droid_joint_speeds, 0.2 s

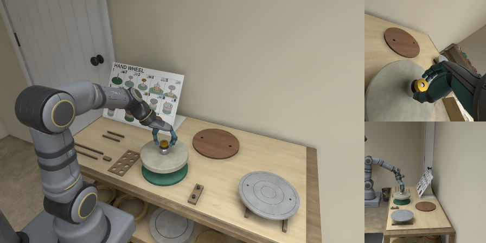R joints -2 -4 0 122 -43 55 92, 420 -80 150, 0 0 -100, 40 -92 0, 39, tips 12 13 105, 18 66 105, 3 65 105. Torso joints 451. Base. Camera -189 -418 701, 77 33 -55, 41 -91 2

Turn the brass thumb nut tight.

[-0.11, -0.46, -0.62, 0.45, 0.64, -1.28, -2.49, 0.51, 0.000, 0.000, 0.000, 0.000, 0.000, 0.000, 0.000, 0.000, 0.000, 0.000, 0.000, 0.000, 0.00]
